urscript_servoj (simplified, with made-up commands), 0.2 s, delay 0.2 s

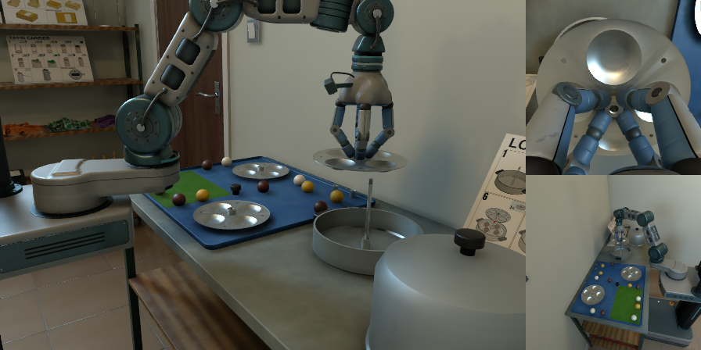R joints 20 16 25 75 -1 80 -81, 569 -304 1036, 0 1 -100, 69 73 0, 16, tips 0 -17 157, 18 0 157, 0 18 157, -17 0 157. Torso joints 580. Base. Camera -79 -905 1243, 54 79 -29, 83 -56 1
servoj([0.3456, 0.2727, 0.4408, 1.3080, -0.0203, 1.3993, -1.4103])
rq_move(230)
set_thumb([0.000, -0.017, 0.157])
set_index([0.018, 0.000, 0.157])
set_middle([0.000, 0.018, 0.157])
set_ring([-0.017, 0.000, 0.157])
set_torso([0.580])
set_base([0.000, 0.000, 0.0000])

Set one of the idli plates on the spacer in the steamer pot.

servoj([0.3925, 0.2613, 0.5256, 1.2226, -0.0219, 1.3915, -1.4536])
rq_move(254)
set_thumb([0.000, 0.000, 0.147])
set_index([-0.009, 0.000, 0.141])
set_middle([0.000, -0.007, 0.141])
set_ring([0.009, 0.000, 0.141])
set_base([0.000, 0.000, 0.0003])
